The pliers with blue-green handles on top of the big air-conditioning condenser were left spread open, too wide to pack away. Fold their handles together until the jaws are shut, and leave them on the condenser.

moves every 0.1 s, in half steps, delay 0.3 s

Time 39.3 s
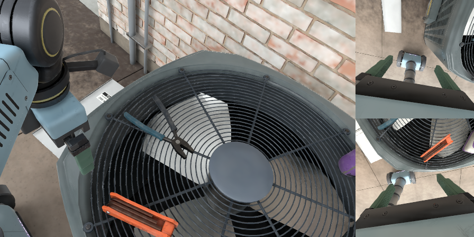C553 R462602303500600499569500428110e449558231 L409611394500600500570500429110e339568413

hold
R506506509502504498500
R517514521502512491500
R528524535501520487500
R536532543502528483500
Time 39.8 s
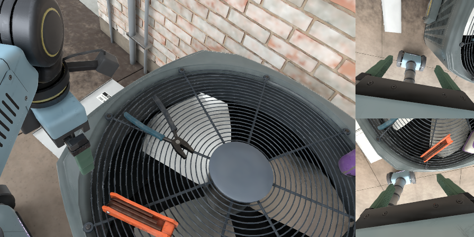C553 R462602304500600500569500428110e449558231 L409611394500600500570500429110e339568413

R540536550504530481500
R542536550506530480500
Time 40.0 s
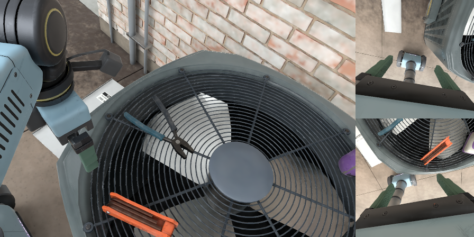C553 R466605307505600500563497422110e450558235 L409611393500600500570500429110e338568413

R542536548505530478500
R542536548503530479500
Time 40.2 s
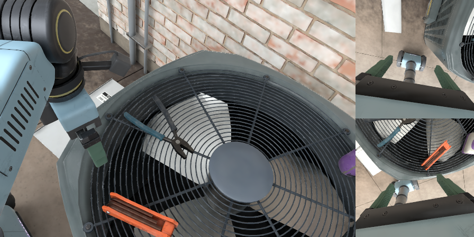C553 R470609313513599500553493415110e452559239 L409611394500600500570500429110e339568413

R540534550504530481500e509498557
R540532550506530480500e507498558
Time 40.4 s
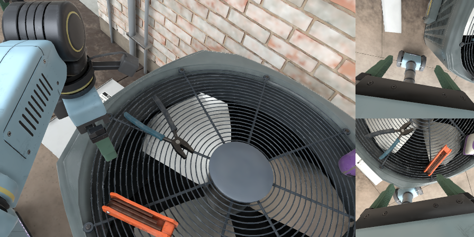C553 R475613318520598500542491410110e453559245 L409611394500600500570500429110e339568413

R542532548505530478500e506506562
R541532546503530479500e504514563
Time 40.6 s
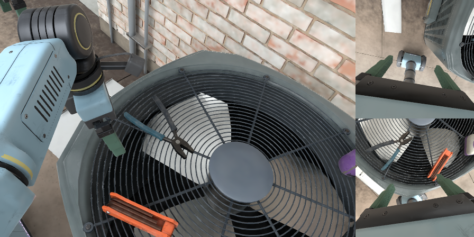C553 R479617324527596498531489405110e454560251 L409611394500600500570500429110e339568413

R539532546504530481500
R540532548506530480500
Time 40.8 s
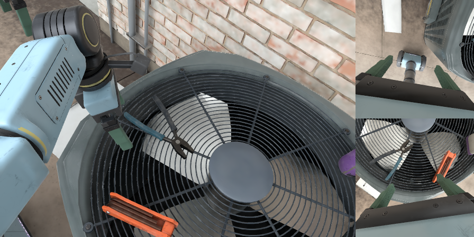C553 R484621329535594496519489402110e455560258 L409611394500600500570500429110e339568413

R540532548505530478500
R539532546503530479500
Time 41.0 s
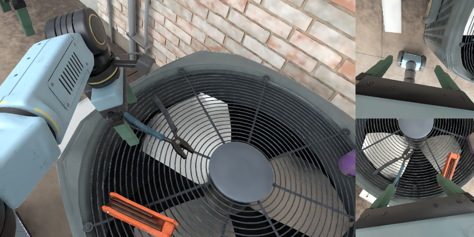C553 R488624334541591493506489401110e455562265 L409611394500600500570500429110e339568413

R539536546504530481500
R539540546506530480500
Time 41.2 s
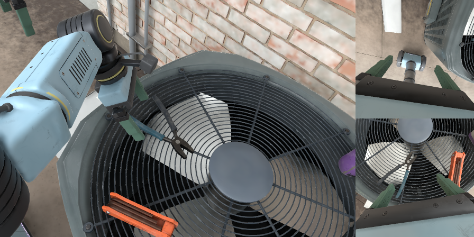C553 R493628339547588489494491401110e455564273 L409611394500600500570500429110e339568413

R539546544506528480500
R536554541504526481500
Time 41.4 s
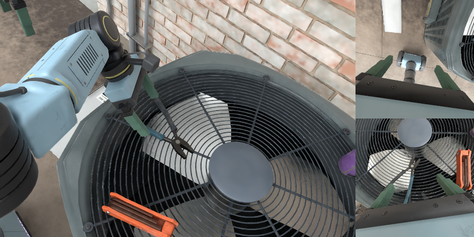C553 R497632344552584484482493402110e453567282 L409611394500600500570500429110e339568413

R526554531503520485500
R515550519500510492500
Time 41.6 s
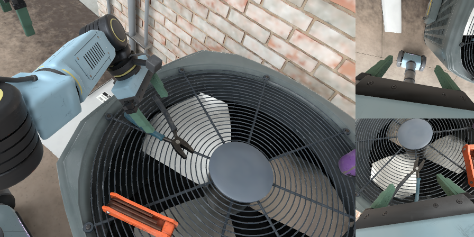C553 R501637349556581480471497405110e450572292 L409611394500600500570500429110e339568413

R508534506502504498500
hold
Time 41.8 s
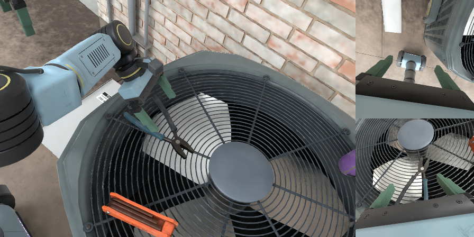C553 R504643353558577476462499407110e445577300 L409611394500600500570500429110e339568413

hold
hold
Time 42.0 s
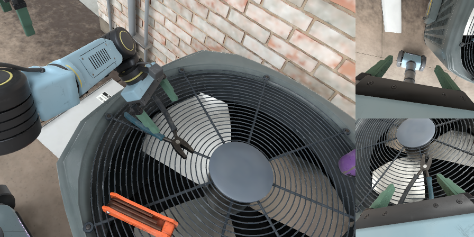C553 R505647354559577474461500408110e443581304 L409611394500600500570500429110e339568413

R498502500
R496514501500502498500
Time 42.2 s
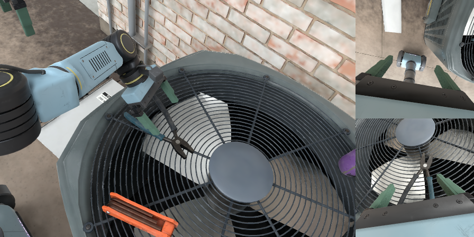C553 R505648354559577475461500408110e443581303 L409611393500600500570500429110e339568413

R492528500
R492534500
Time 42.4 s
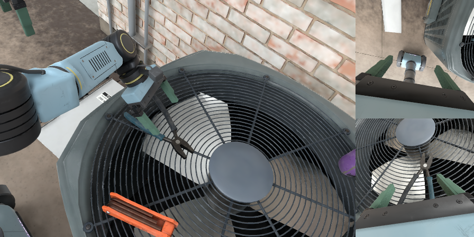C553 R505648354559577475461500408110e443581303 L409611394500600500570500429110e339568413

R498532498
R500524500
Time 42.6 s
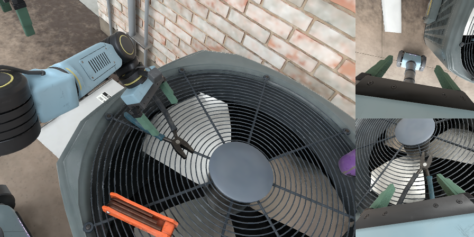C553 R504651354559576474460500408110e442583304 L409611394500600500570500429110e339568413

R500516500
R500508500
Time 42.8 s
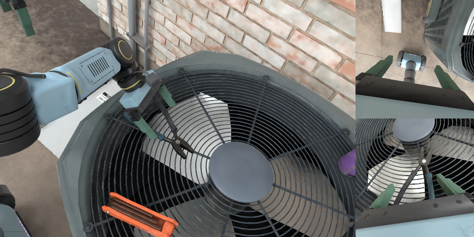C553 R504654354559576474460500408110e442585305 L409611394500600500570500429110e339568413

hold
hold
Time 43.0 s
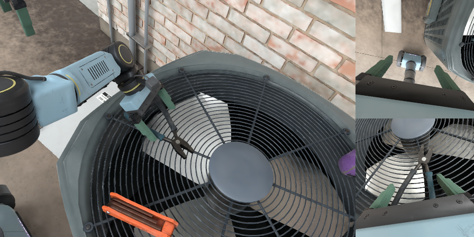C553 R504656354559576474460500408110e441586305 L409611394500600500570500429110e339568413

R500498500500500500496
hold
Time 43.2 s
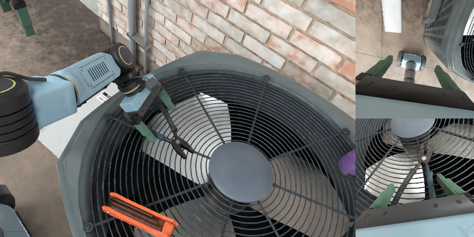C553 R504656354559576474460500408110e441586306 L409611394500600500570500429110e339568413

R500500500500500500496
hold
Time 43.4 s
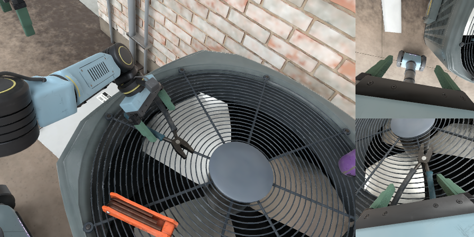C553 R504656354559576474460500408106e441586306 L409611394500600500570500429110e339568413

R500500500498500500496
hold
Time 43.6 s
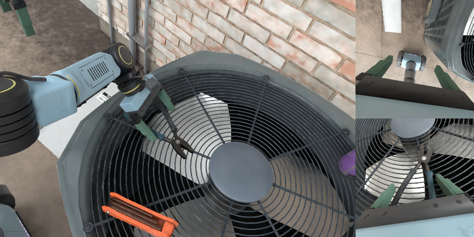C553 R504656354559576474460500408102e441586306 L409611394500600500570500429110e339568413

R500500500500500500496
hold
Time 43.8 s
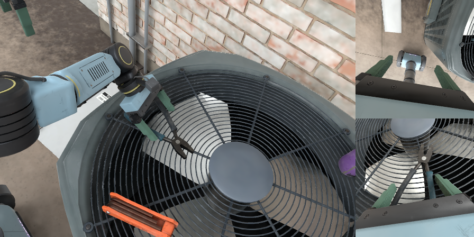C553 R504656354559576474460500408098e441586306 L409611394500600500570500429110e339568413

R500500500500500500496
hold
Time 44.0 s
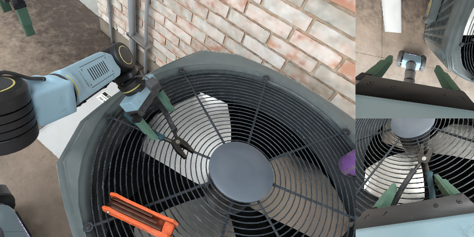C553 R504656354559576474460500408094e441586306 L409611394500600500570500429110e339568413

R500500500500500500496
hold
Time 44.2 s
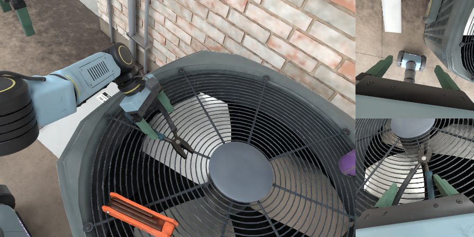C553 R504656353559576474460500408090e441586306 L409611394500600500570500429110e339568413

R500500500500500500496
hold
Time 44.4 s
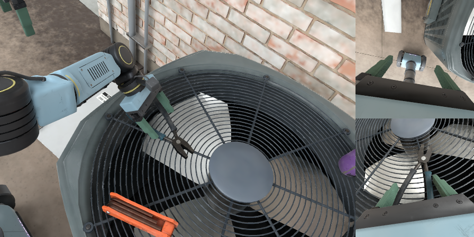C553 R504656353559576474460500408086e441586306 L409611394500600500570500429110e339568413

R500502502500500500496
hold
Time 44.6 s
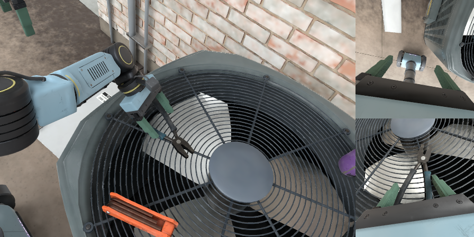C553 R504656353559576474460500408082e441586306 L409611394500600500570500429110e339568413

R500502500500500500496
hold
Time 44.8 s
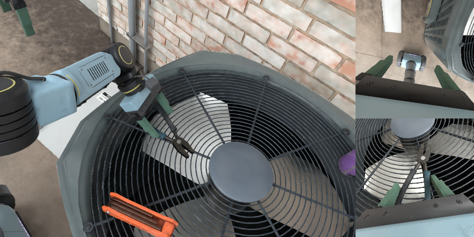C553 R504656354559576474460499408079e440586306 L409611394500600500570500429110e339568413

R502500500500500500496
hold
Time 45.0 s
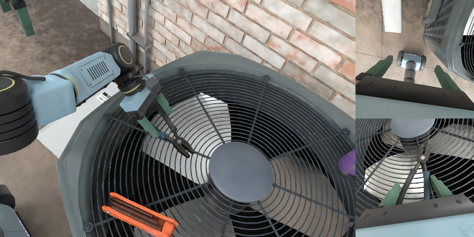C553 R504656354559576474460499408075e440586306 L409611394500600500570500429110e339568413

R500500500502500500496
hold
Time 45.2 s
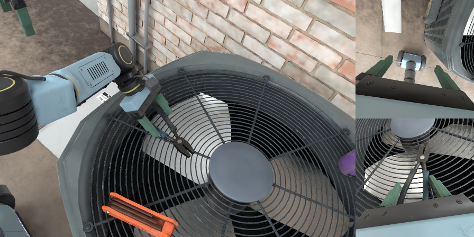C553 R504656354559576473460499408071e440586306 L409611394500600500570500429110e339568413

R500500500500500500496
hold
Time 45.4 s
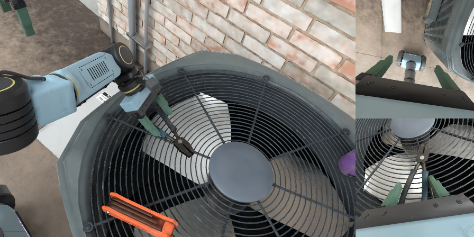C553 R504656354559576474460500409067e441586306 L409611394500600500570500429110e339568413

R500502502500500500496
hold
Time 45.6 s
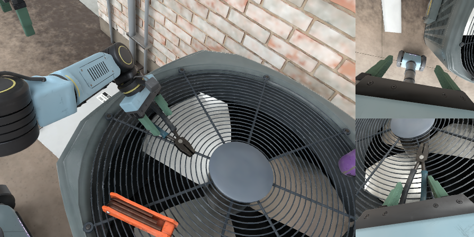C553 R504656353559576474460500409063e441586306 L409611394500600500570500429110e339568413

R500502500500500500496
hold
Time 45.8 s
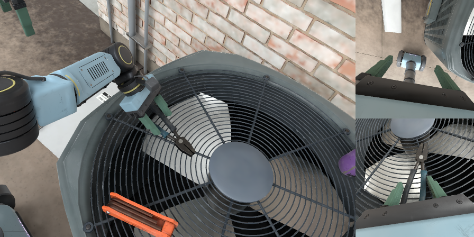C553 R504656354559576474459500409059e440586306 L409611394500600500570500429110e339568413

R502502500500500500496
hold
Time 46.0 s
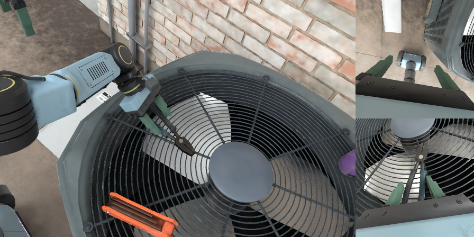C553 R504656354559576474459500409056e440586306 L409611393500600500570500429110e339568413

R502504500500498502496
hold
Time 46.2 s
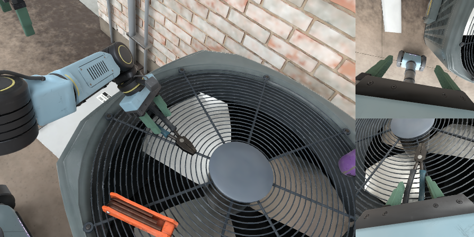C553 R504656354559576473459500409055e440586306 L409611394500600500570500429110e339568413

R500506500500500500496
R500506500500500500506
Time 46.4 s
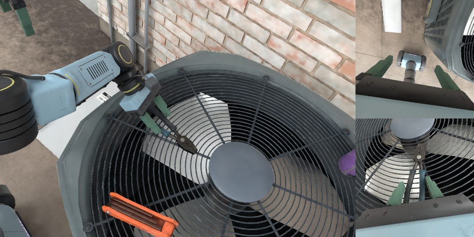C553 R504656354559576474459500409054e441586306 L409611394500600500570500429110e339568413

hold
R500500500500500500500
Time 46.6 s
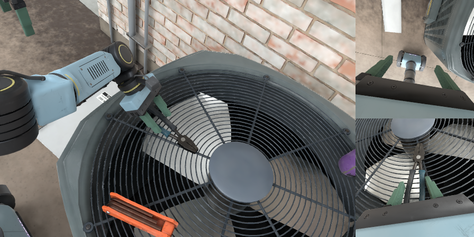C553 R504656354559576474459500409053e440586306 L409611393500600500570500429110e339568413

R500500500500500500506
hold
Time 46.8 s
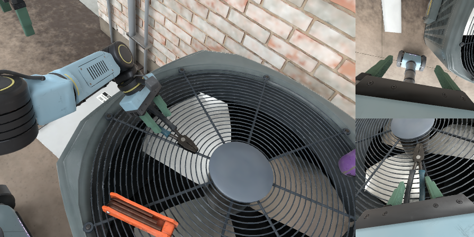C553 R504656354559576473459500409053e440586306 L409611394500600500570500429110e339568413

R502502500500500500506
R502502500500500500521
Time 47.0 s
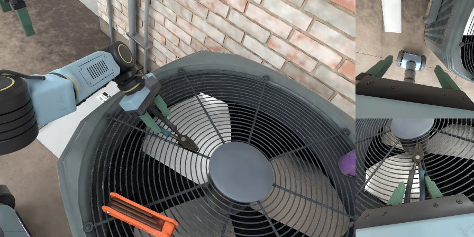C553 R504655354559576473459500409052e441586306 L409611394500600500570500429110e339568413

hold
hold
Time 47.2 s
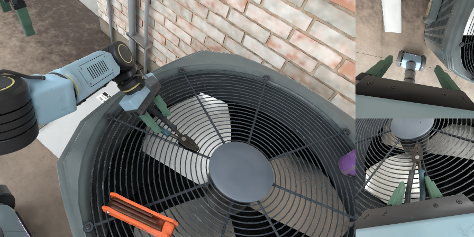C553 R504655354559576473459500409052e440586306 L409611394500600500570500429110e339568413

hold
hold
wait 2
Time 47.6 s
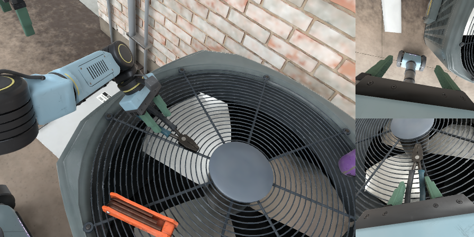C553 R504655354559576473459500409052e440586306 L409611394500600500570500429110e339568413

hold
R500498500500500500537
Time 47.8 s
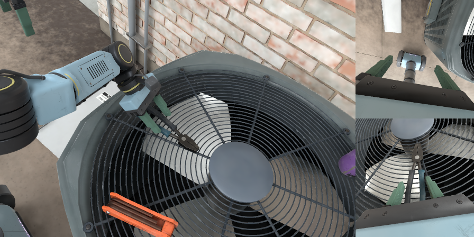C553 R504656354559576473459500409070e440586306 L409611394500600500570500429110e339568413

R500484500500498500500
R500462500
